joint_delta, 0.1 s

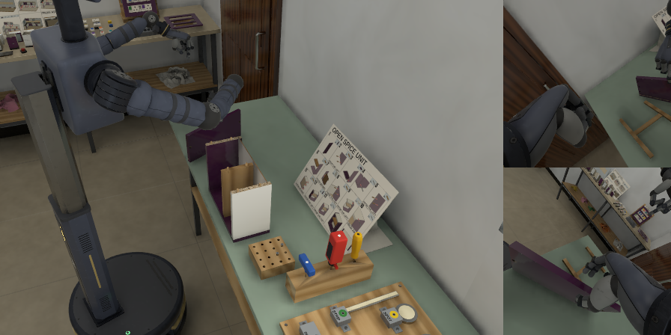R joints 57 8 -65 55 86 -67 -64, 565 38 1023, 0 0 -100, -13 99 0, 45, tips 15 17 124, 23 77 126, 6 77 125, -10 40 66, -21 39 60. L joints 33 48 -15 81 80 -63 -24, 620 359 1167, 13 -26 -96, -87 43 -24, 0, tips 21 -44 80, 17 -48 124, 6 -43 74, -10 -40 66, -23 -39 60. Torso joints 926. Base. Camera -306 -1398 2086, 46 63 -63, 81 -59 1

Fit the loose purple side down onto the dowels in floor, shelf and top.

R493491500479500505479499t500500500i500500500m500500500r499500500l500500500 L500500500499500500500500t500500500i500501500m500500500r500501501l500500500 B500500500
